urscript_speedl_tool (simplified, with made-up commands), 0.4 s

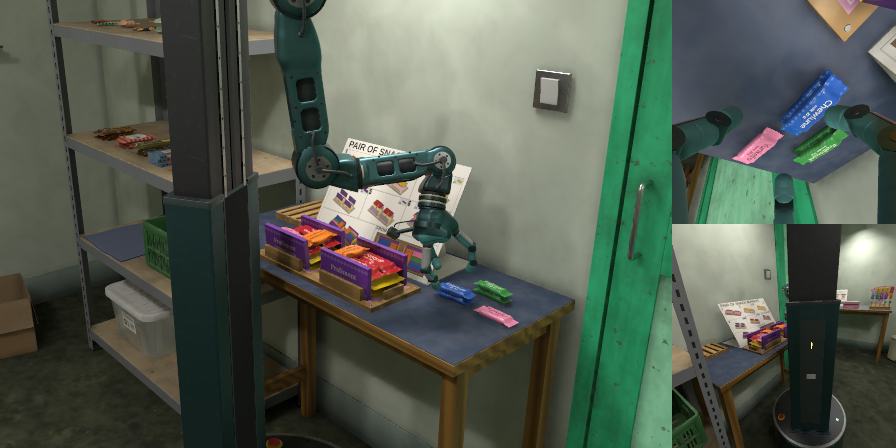R 249 640 1451, 31 95 9, 59 -27 76, 78, tips 0 -48 152, 41 24 153, -41 24 152. Base. Camera 730, 0 34 94, 100 -1 0

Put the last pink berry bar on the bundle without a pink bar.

speedl(in_tool([-0.143, 0.003, 0.077, 0.30, 0.38, -1.24]), a=5)
rq_move(119)
set_thumb([0.000, 0.000, 0.000])
set_index([0.000, 0.000, 0.000])
set_middle([0.000, 0.000, 0.000])
set_base([0.000, 0.000, 0.000])
